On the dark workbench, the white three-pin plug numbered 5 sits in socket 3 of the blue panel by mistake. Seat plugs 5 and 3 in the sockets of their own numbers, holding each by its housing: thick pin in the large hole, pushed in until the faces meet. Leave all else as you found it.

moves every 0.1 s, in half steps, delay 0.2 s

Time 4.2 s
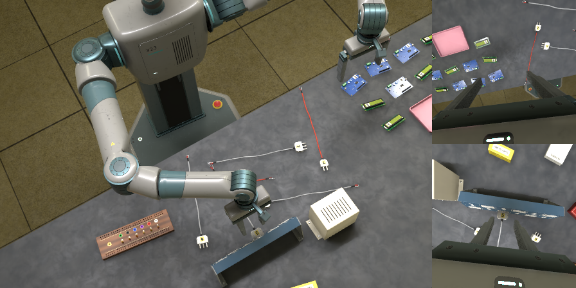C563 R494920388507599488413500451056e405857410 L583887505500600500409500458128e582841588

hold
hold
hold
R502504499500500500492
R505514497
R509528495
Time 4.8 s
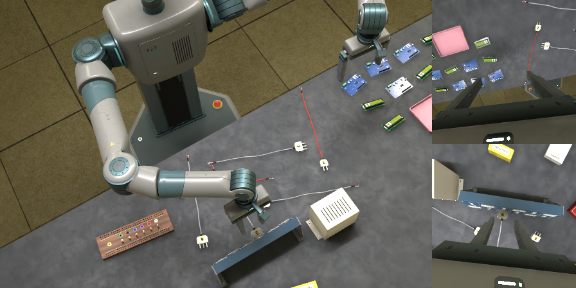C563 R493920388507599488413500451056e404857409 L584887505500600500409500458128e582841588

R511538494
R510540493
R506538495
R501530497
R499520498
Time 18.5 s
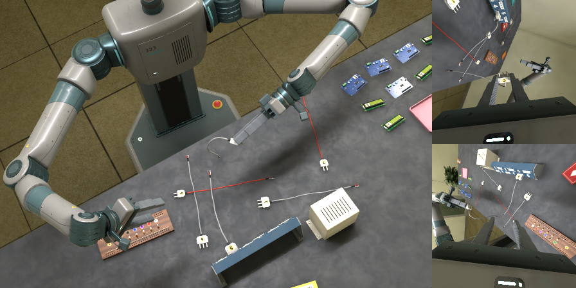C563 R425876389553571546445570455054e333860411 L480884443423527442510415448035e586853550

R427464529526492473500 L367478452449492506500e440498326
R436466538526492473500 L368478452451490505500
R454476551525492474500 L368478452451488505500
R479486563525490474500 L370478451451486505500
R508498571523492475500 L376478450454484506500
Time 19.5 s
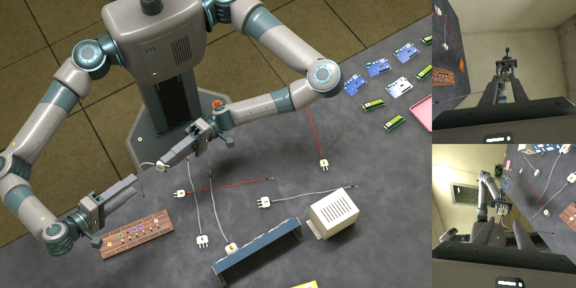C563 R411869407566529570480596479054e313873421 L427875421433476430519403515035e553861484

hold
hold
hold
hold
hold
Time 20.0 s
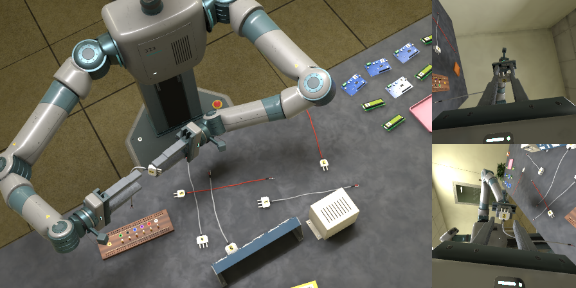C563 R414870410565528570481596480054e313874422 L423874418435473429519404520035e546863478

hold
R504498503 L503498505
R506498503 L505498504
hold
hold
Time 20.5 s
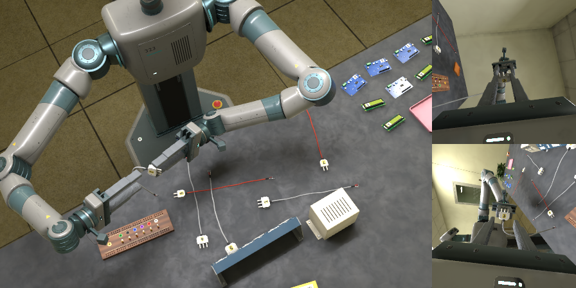C563 R414870410565528570481596480054e313874422 L423874418434473429519404520035e546863478

hold
R499498503
hold
hold
R508502511500500500494
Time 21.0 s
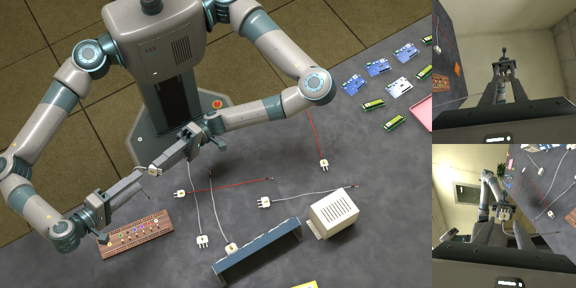C563 R414870410565528570481596480054e313874422 L423874418435473429519404520035e546863478

R517506520
R527510531
R535512536502500499500
R535510536
R531510533
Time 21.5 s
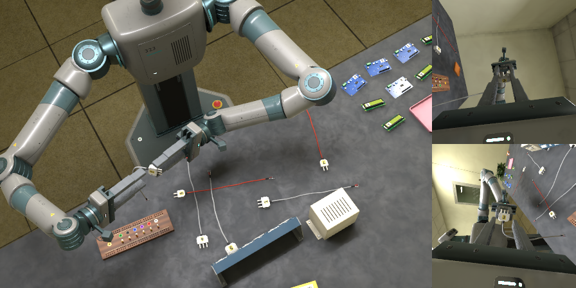C563 R417871413565527570481596480048e313875422 L423874418434473430519404520035e546863478

R523506526
R515504519
R508502511
hold
R502498504
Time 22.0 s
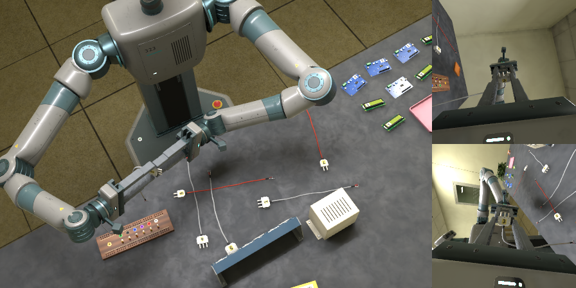C563 R422874418566527571482596481048e314878422 L423874418435473430519404520035e546863478

R502498504500500500460
R502498504500500500460
R502498504500500500461
hold
L500496504498500501500
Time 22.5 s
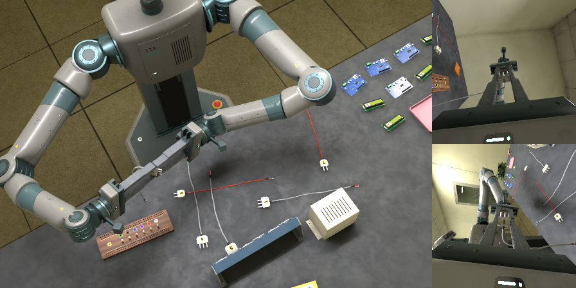C563 R423874418566526571482596481035e314878422 L423874418434473429519404520035e546863478

hold
hold
hold
L499498503498500501517
hold
L501498502
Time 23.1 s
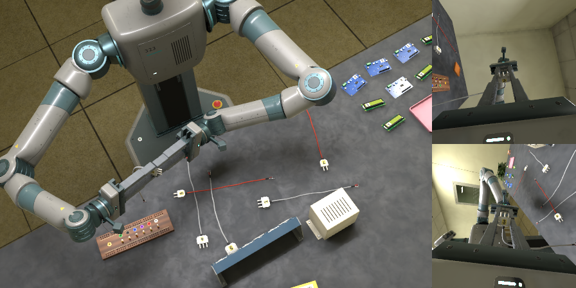C563 R423874419566526571482596481035e314878422 L423874418435473429519404520035e546863478

R503498496496500502500 L509500509
R505500488496500505500 L517504520
R524506476489502510500e528484481 L537514540
R550518470481506519500 L554520560
R578530468472508528500 L570526574e570520565
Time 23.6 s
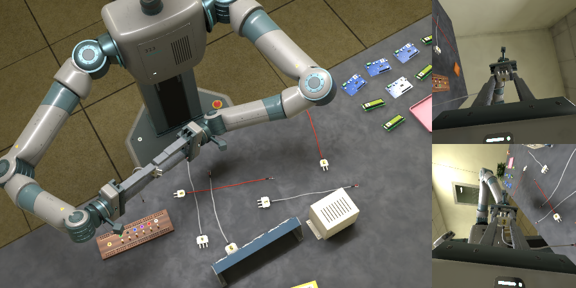C563 R423874418565528570481596480035e315877421 L424874419435472429519404520052e547864479

R601540472467512536500 L575528583
R612544477464514539500 L566526574
R616546480461514538500e598446455 L550520557
R617546482460514539500e611442458 L530510536
R617548482460516539500e617438461
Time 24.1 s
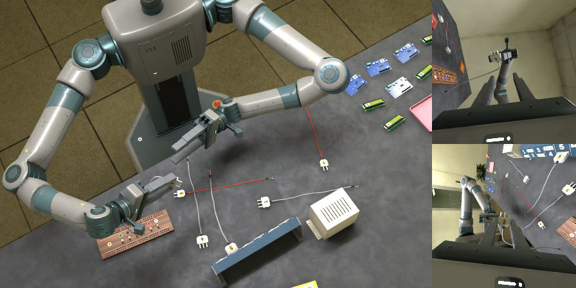C563 R439881411561552560461585465035e329871413 L438880433435472429519404520052e560869492

R618548483460516539500
R618550483459516537500
R615552483459516537500
R611556480458516536500
R601566477458516536500 L500498504
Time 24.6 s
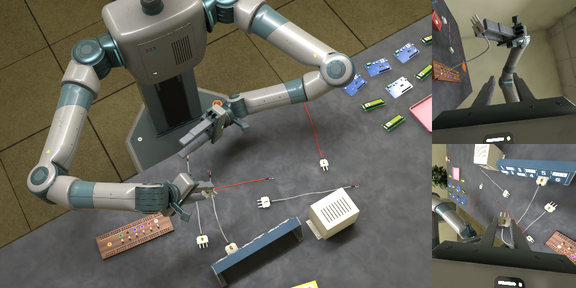C563 R464892407546582535435557450035e354858405 L442881437435472430519404520052e564871497

R590578473458516536500
R574590468458518536500
R557600463459516533500
R542600460467514527500
R532594458474510518500
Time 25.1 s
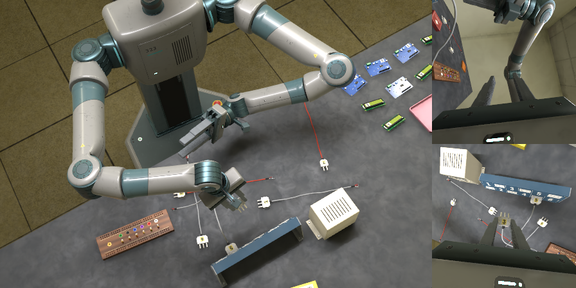C563 R485907401523597504418521447035e385850406 L442881438435472430519404520052e564871497

R523576461483506511500
R516556467
R511532474
R508516485
R504506491
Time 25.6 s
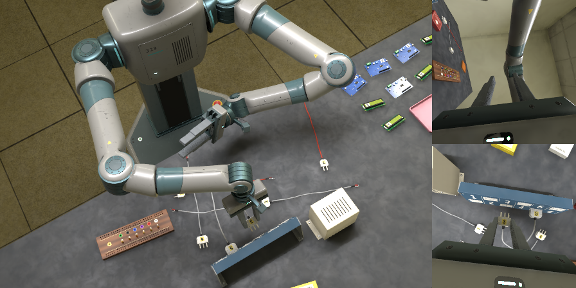C563 R493925392508599485413500451035e402854409 L442881438435472430519404520052e564871497

hold
hold
hold
hold
hold
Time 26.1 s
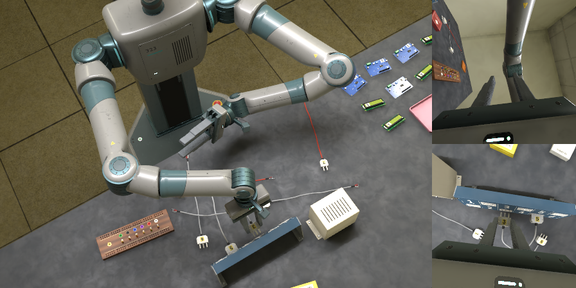C563 R494928390508598485413500451035e404856409 L442881438435472430519404520052e564871497

R496498502 L496498500
R494496501
hold
hold
R498498501
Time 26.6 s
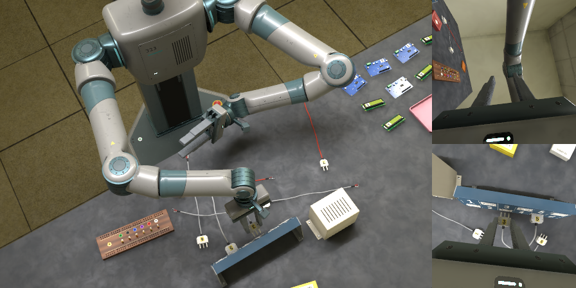C563 R494928390508598485413500451035e403856409 L442881438435472430519404520052e564871497

hold
hold
hold
hold
R500498500
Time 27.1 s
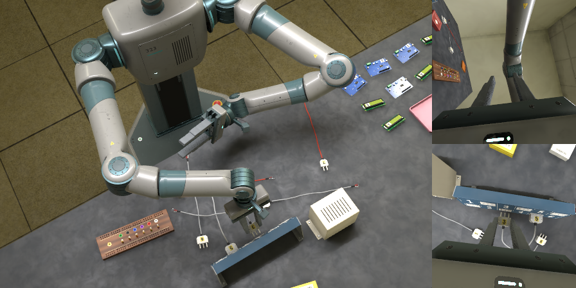C563 R494928390508598485413500451035e403856409 L442881438435472430519404520052e564871496

R503500496
R505502493
R505502493
R505502493
R503502494
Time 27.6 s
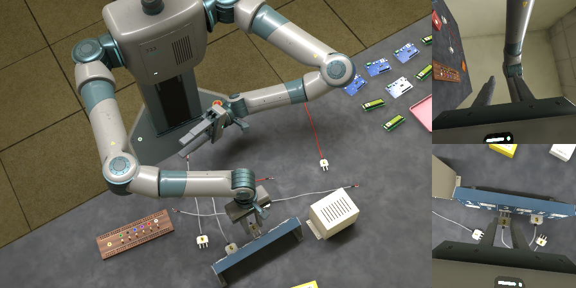C563 R494928389508598485413500451035e404856409 L442881438435472430519404520052e564871496

hold
hold
hold
R502500495
R504502491
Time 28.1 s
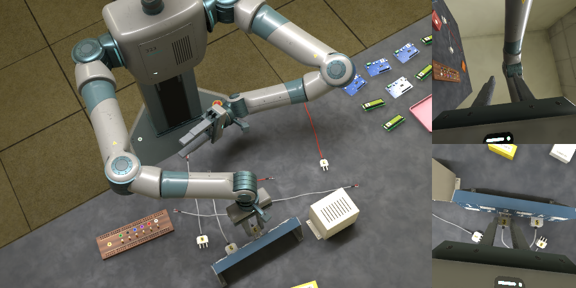C563 R495928388508598485413500451035e405857410 L442881438435472430519404520052e564871496

R507504487
R510506484
R509506482
R510506481
R509506482
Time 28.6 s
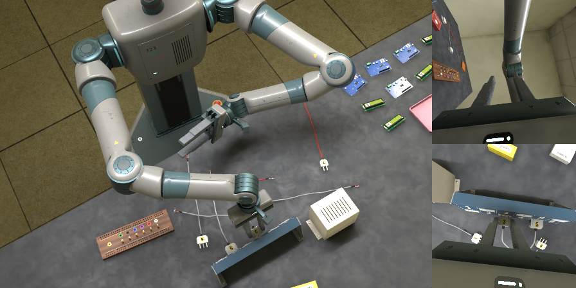C563 R496929387508599486413500451035e407857410 L441881438435472430519404520052e564871496

hold
R506506486
R503504492
R500502496
R498500501
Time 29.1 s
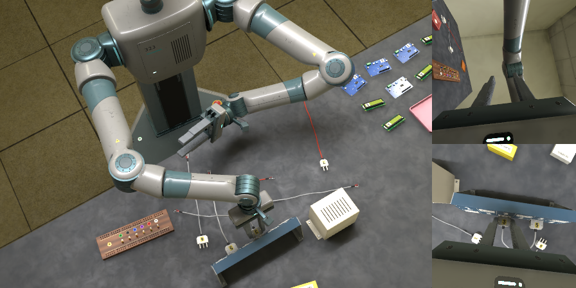C563 R496929386507599487413500451035e408858411 L441881438435472430519404521052e564871497

R498498501 L498498501
hold
hold
R502500495
R504502491
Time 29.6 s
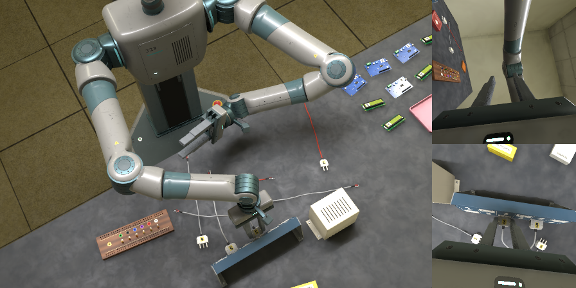C563 R496929386508599485413500451035e407857410 L442881437435472430519404520052e564871496

R508504485
R510506481
R510508481
hold
R506506486
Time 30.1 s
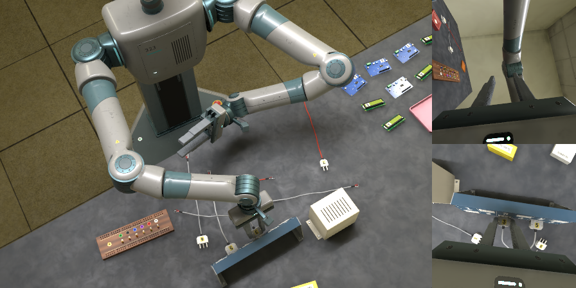C563 R496929386507599486413500451035e408858411 L441881438435472430519404521052e564871496

R505504488
R503502492
R498498501
R497498504
R497496506
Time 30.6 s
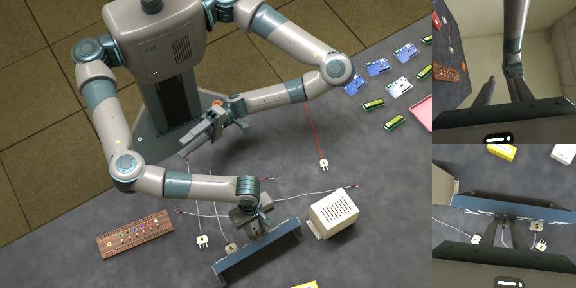C563 R497929386508599486413500451035e408858411 L441881437435472430519404520052e564871497

R495496507
hold
hold
hold
R497496504
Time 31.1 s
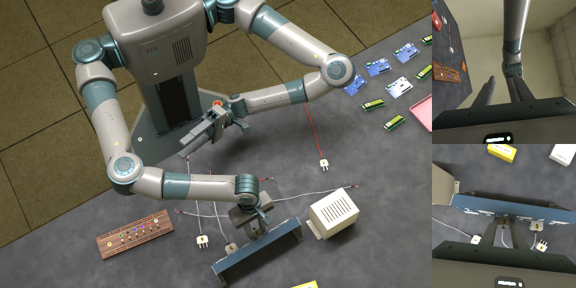C563 R497929386509598484413500451035e406857410 L442881437435472430519404520052e564871496

R498496501503500501513
hold
R498498501
R498500501500500500500
R498498501
R497488504
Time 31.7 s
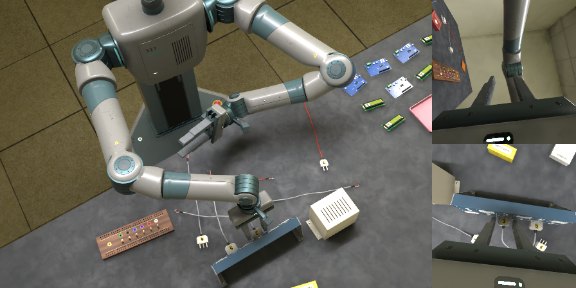C563 R496929386508599485413500451048e407857410 L441881438435472430519404521052e564871496

R496472505
R494448510
R492424511
R490406515
R489398517
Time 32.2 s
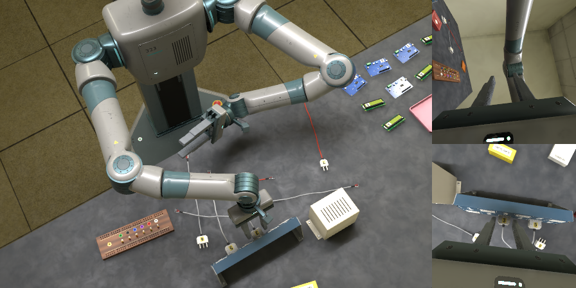C563 R496926386509598485413500451048e406855410 L442881438435472430519404520052e564871496

R490398519
R491404518
R491420514
R492438511
R495462507
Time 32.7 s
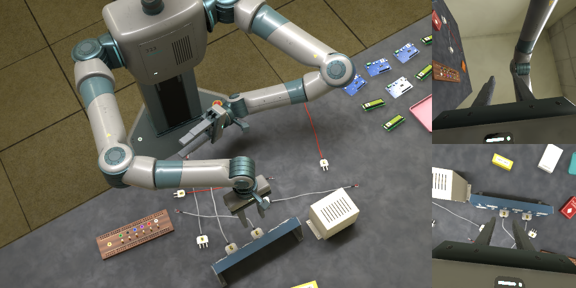C563 R494905389509598485413500451048e404844411 L441881438435472430519404520052e564871496

hold
hold
hold
hold
hold
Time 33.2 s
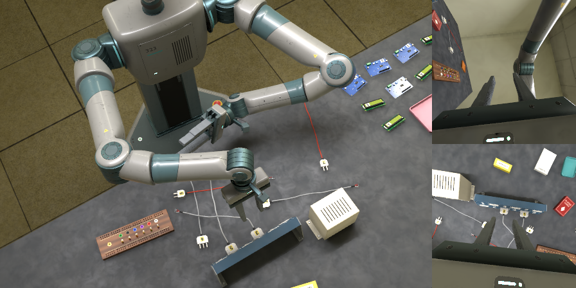C563 R494897391509598485413500451048e404839412 L442881438435472430519404520052e564871496

hold
hold
hold
hold
hold
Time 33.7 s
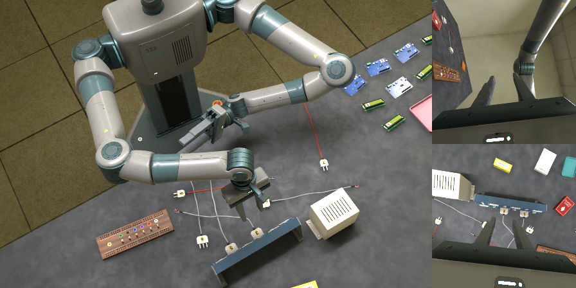C563 R494897391508598485413500451048e404839412 L442881438435472430519404520052e564871496

hold
hold
hold
hold
hold
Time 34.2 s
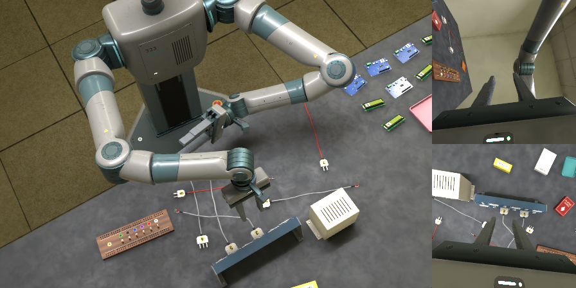C563 R494897391508598485413500451048e404839412 L442881438435472430519404520052e564871496

done
